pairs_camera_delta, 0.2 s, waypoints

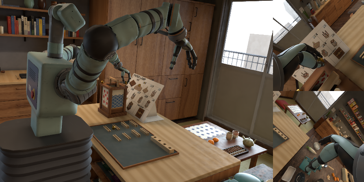R 170 -92 905, -8 96 27, 85 -8 53, 81, tips 13 -10 103, 18 89 104, 3 89 105. L -80 -65 1748, -3 99 13, -93 2 -36, 11, tips 11 -30 105, 19 -54 106, 3 -54 105. Base. Camera 664, 8 -96 -27

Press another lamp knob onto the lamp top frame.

R: position x=+0 y=+0 z=+0 rotation rx=+0.0 ry=+0.0 rz=+0.1 | L: position x=+0 y=+0 z=+0 rotation rx=+0.0 ry=+0.0 rz=+0.0 grip=-11 thumb thumb_x=+0 thumb_y=-13 thumb_z=-4 index index_x=-1 index_y=+5 index_z=-1 middle middle_x=+1 middle_y=+7 middle_z=-3 | base forward=+0 left=+0 turn_left=+0.0
